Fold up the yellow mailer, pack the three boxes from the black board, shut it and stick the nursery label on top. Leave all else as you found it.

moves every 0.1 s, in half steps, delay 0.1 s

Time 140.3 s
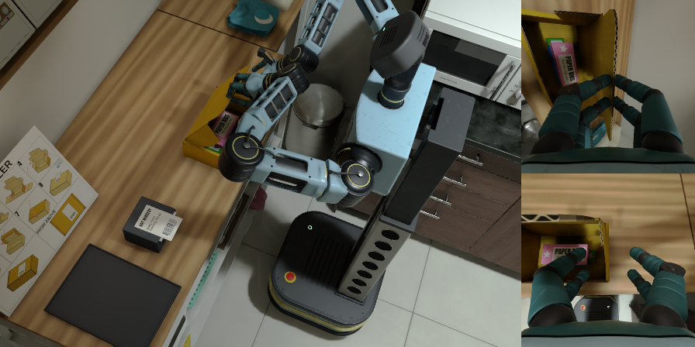C559 R520836539449583522539499592057t518463631i519537631m481537631r481463631e592761585 L503816507431567528438426526000t518512629i519497629m481497628r481511630e508772423

R517492612449488454500
R479508610443486471500
R434520593444486488500
R396528574447488502500
R375532559452490509500
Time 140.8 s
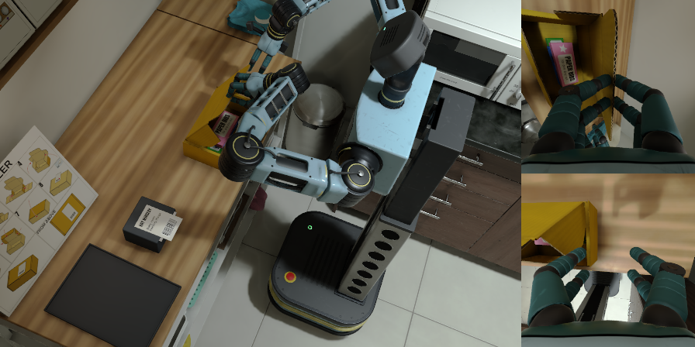C559 R516837559472595484532525592058t518463631i519537631m481537631r481463631e603771592 L503816507431567528438426526000t518512629i519497629m481497628r481511630e508772423

R367536534454492510500 Lt500492497i500515491
R368538504460494512500
R370540470464494512500
R371540448468496511500
R379546430473496509500
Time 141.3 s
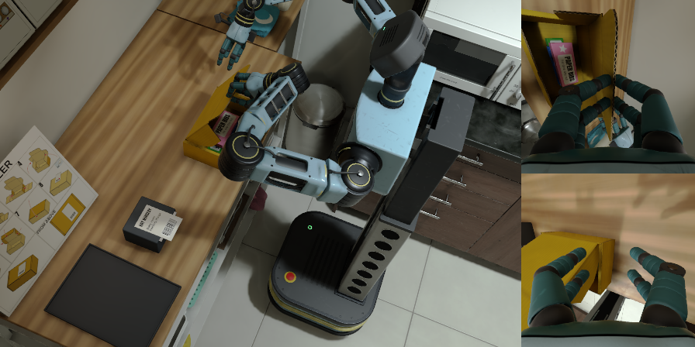C559 R492843561469586458525549583058t518463631i519537631m481537631r481463631e582783585 L503816507431567528438426525000t518512630i519498629m481497628r481511630e508772423

R391552417477498507500
R411562402485500506500
R430570390e426550413
R445576380497500503500e436544411 L509510494503500507500
R452578375 L520526490509500522500
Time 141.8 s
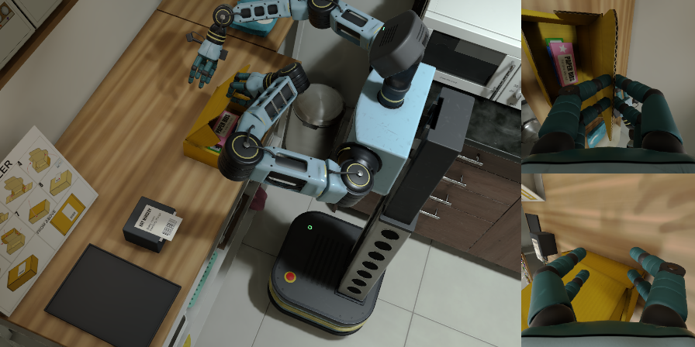C559 R473855544468578447523561576058t518463631i519537631m481537631r481463631e564794568 L503816507431567528438426525000t518512630i519498629m481497628r481511630e508772423

R464570389 L533540485515500537500e502508532
R484554418 L540552482518500545500e508498553
R502538445 L537556485519500548500e517486575
R514528464 L530556490519500546500e522488586
R514520477 L521556494518500545500e531496598
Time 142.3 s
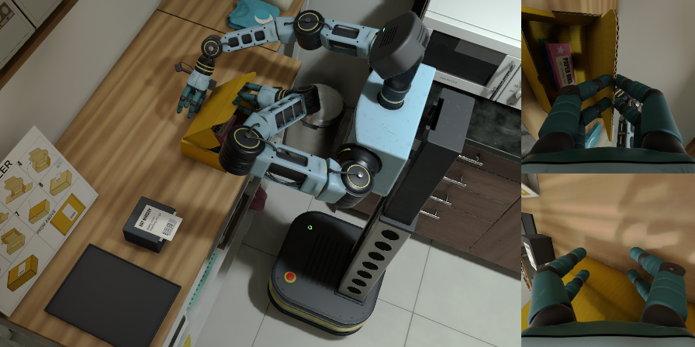C559 R468867526467578447522561576058t518463631i519537631m481537631r481463631e559800559 L509825504415541534462409515000t518512630i519498629m481498627r481511630e510771434

L515556494518500545500e535508602
R508510488 L504554499515502537500e538514595
L493544503510502526500i500512493m500507496r500485493e529512566
L483534507506500515500i500510495m500506497r500483492e522506543
L476530510503500507500e516502528
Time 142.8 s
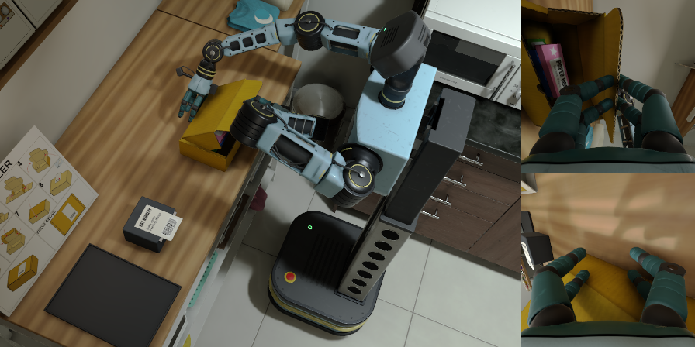C559 R468867526468578447522561576058t518463631i519537631m481537631r481463631e559800558 L512832503409517538484401506000t518515630i519502626m481501625r481514631e516772450

L478524509501500504500e512498519
Rm500499499 L485514506i500511494m500508496
Li500513492m500510495
hold
Li500514491m500511493r500483493
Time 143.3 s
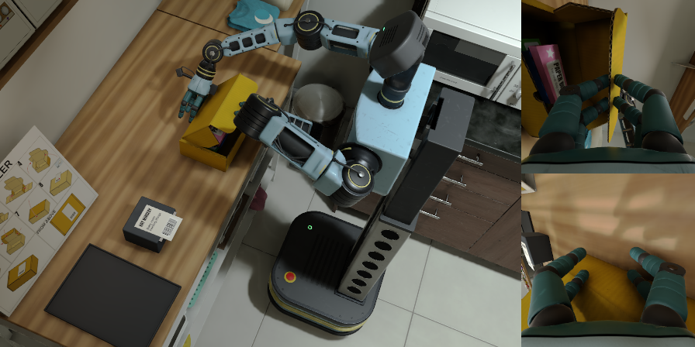C559 R468868525468578447522561576058t518463631i519537631m481537631r481463631e559800558 L509835504408513538488401504000t518514630i519499628m481498627r481514630e517772453

Rr500501500
Lt500492497i500511493m500509495r500488495
Rm500500501 L498508501t500497499i500504498m500503499r500496499
L498512501t500501500i500499500m500499500r500501500e509498511
Rm500500501 L496520501499500496500e510496513
L494524502498500494500e510496513
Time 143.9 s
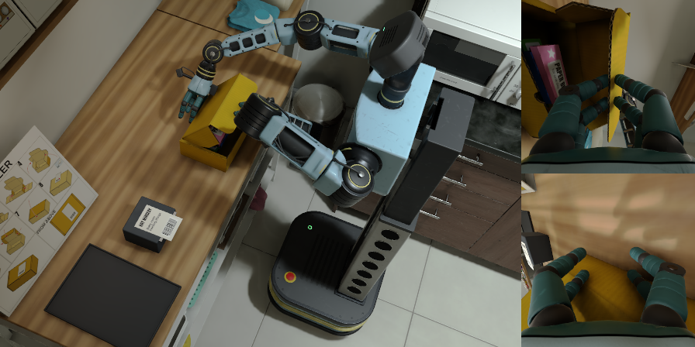C559 R468868525468578447522561576058t518463631i519537631m481537631r481463631e559800559 L508837505408514538487401505003t518516630i519497629m481496628r481516631e518772454

L493528503498500494500e506502510
L491530504497500493500
L491528504496500491500i500502499
L491526504496500489500t500497500m500503499r500497500
L491524504495500487500t500499500i500499500m500497501r500499500
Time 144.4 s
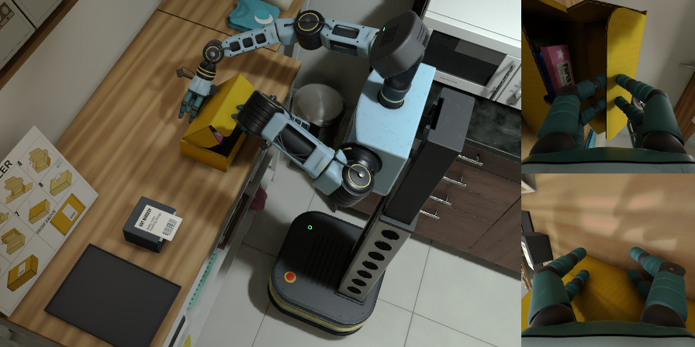C559 R468868525468578447522561576058t518463631i519537631m481537631r481463631e559800559 L507841505409518537483402506009t518518631i519493630m481493629r481519631e519773455

R503498492 L491520504495500487500t500496499i500505498m500503499r500493498
R500460483 L491516504496500489500t500493498i500508497m500506498r500490497
R499416470 Li500510496
R504384451 Lt500491497i500512494m500509496r500487496
R518376439 Lt500496499i500507497m500504498r500492498
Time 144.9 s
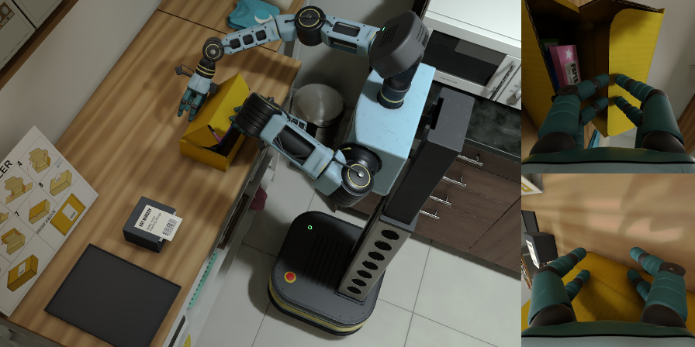C559 R468856521467578447522561576058t518463631i519537631m481538631r481464631e559794561 L506844506410523537478403508000t519513629i519498628m481496628r481515630e518773454

R542380438r500499500 Lt500501501i500486502m500489502r500499501
R563388447m500498499 Lt500502502i500486503m500487503r500501502
R556420467 Lm500490503
Li500496501r500501502
R518484491
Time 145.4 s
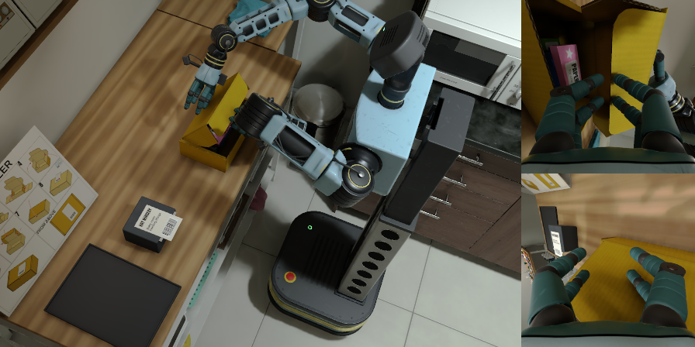C559 R476839513466578448522561577058t518463631i519537631m481536631r481463631e565779569 L506844506410524537478403509013t519515631i519486631m481485631r481514631e518773454

Rm500501500
L499500498
Lr500502501
Rm500502501
L501500497499500498500t500506500i500493500m500494500r500510501
R505504496 L501500497499500496500r500512501
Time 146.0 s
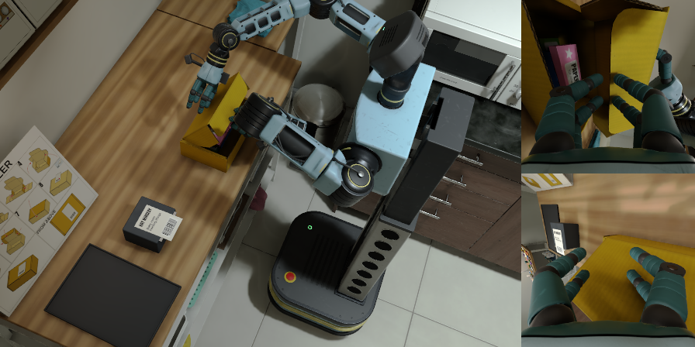C559 R477838513467578447521561576058t518463631i519537631m481536631r481463631e565779569 L506844506410524537478403509016t519516631i519484631m481484631r481515631e518773454

R507506495 L503506497497500493500r500512500
R510508494 L509514494495500487500r500508500
R514510492 L514524492492500480500
R516512491m500503500 L519530493490500476500r500498500
R516514491 L519534493489500472500r500496500
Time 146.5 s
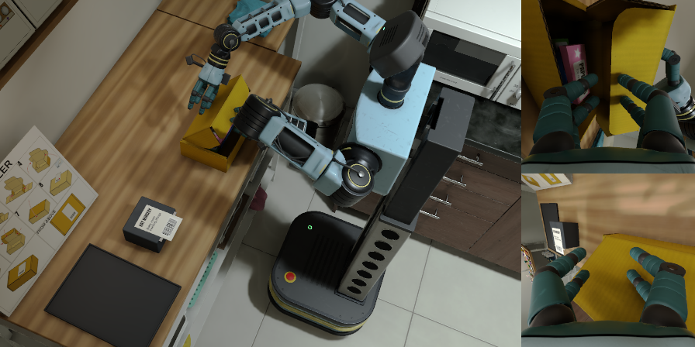C559 R478839512467578447521561577058t518463631i519537631m481536631r481463631e566779570 L508848505413534536469406513026t518520631i519479631m481479631r481526632e517773452

R518516491 L519536493488500470500t500501500r500495499
R519516493 L518538491488500470500r500495499
R519518493 L516538491488500470500r500495499
R517518493 L514538492488500470500r500496500
R515518494 L513534495489500472500
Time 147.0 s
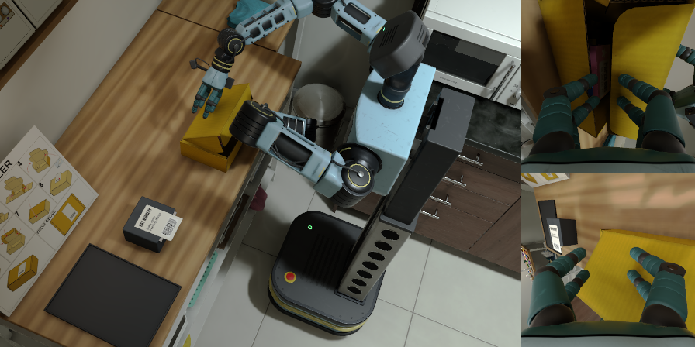C559 R481842511467578447521561576058t518463631i519537631m481537631r481463631e567779571 L511855503421553532451415520026t519521631i519479631m481479631r481520631e514774448

R513518495 L511532496491500478500e493504488
R511516496 L509530496494500485500r500501500
R509514496 L515518494496500491500t500501501r500502500
R507512497 L524496490496500491500
R507514497 L529470480496500489500
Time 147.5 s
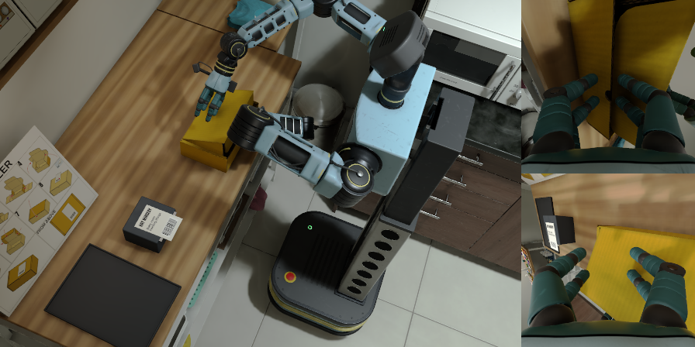C559 R483844510467578447521561576058t518463631i519537631m481536631r481463631e567779572 L514860502428562530442422524025t519520631i519479631m481479631r481520631e513775447

R510522494 L520448468495500487500
R512528493 L497438449494500485500
R512532493 L465434434493500483500e486428385
R510534494m500506501 L433442425494500485500e492430363
R509536494e493512494 L411456424
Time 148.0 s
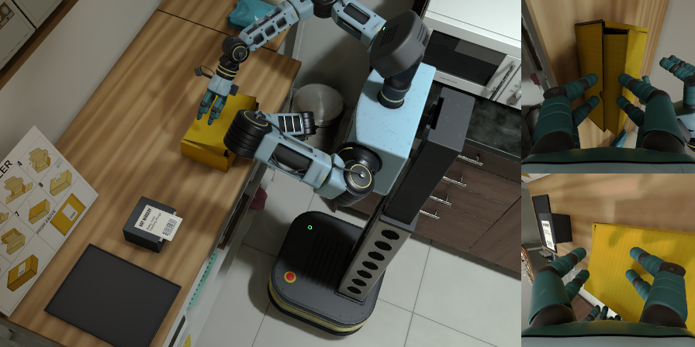C559 R484849510467578447522561576058t518463631i519537631m481535631r481463631e567781572 L512850493434570527435429527027t519521631i519479631m481479631r481521631e511764431

R507532495m500506501e493512494 L397470425499500498500
R503522497m500506500 L390484430501500504500e500512360
R502514499 L408492442502500506500e497536380
Rm500506500 L442498463e497540423
R502508499 L473500481
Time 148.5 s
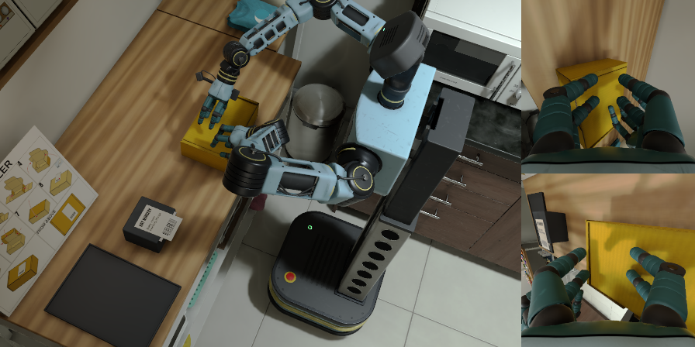C559 R485852509467578447522561577058t518463631i519537631m481536631r481463631e567782572 L492846480434570527435429527027t519521631i519479631m481479631r481521631e511764405

Rm500507501
hold
Rm500508501
R502500499t500506500i500494500m500498501r500506500 L499500492t500503500i500497500m500497500r500503500
R503470501502502499500t500512500i500488500m500496500r500512500 L489502457497500493500e511522437
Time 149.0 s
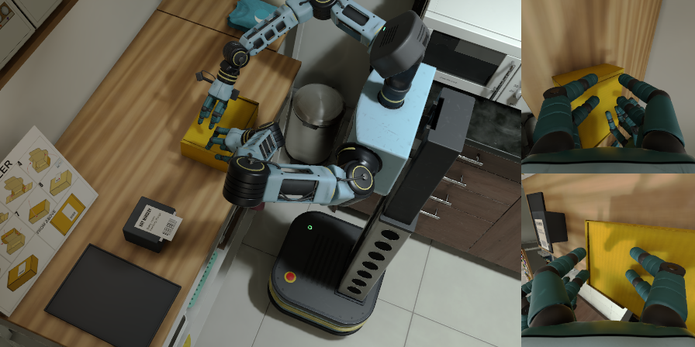C559 R485852509467578447522561577056t518464631i519536631m481534631r481464631e567782572 L492846479434570527435429527028t519522631i519478631m481479631r481521631e511765403

R506440509506502498500m500495500r500511500 L479506416494500485500e531546378
R513436527514502492500t500505500i500495500m500495500r500505500 L473510384491500478500i500499500e555570336
R523456547524502484500t500502500i500497500m500495500r500503500 L469514368491502478500r500501500e579584331
R530482563532504477500m500495500 L470518366493502483500e598590342
R531498576537504474500t500504499i500495499m500496499r500505499 L469522368496500491500e610592361
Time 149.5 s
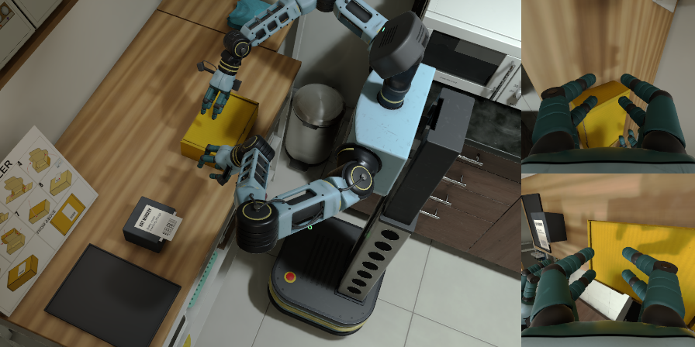C559 R488844515472586456527551582035t518475631i519526631m481527631r481474631e569773572 L486848459444579524427439531032t519524631i519476631m481476631r481524631e522778374

R533504582539504474500t500501500i500499500m500498500r500501500 L469526368498498501500e626580385
R534506584541504473500t500499500m500499500 L469530364503496512500
R535506583543504472500 L469534364507494523500
R535506581542504470500t500499500 L472536365511494532500
R531506576539504474500 L475536368510494537500e641540454
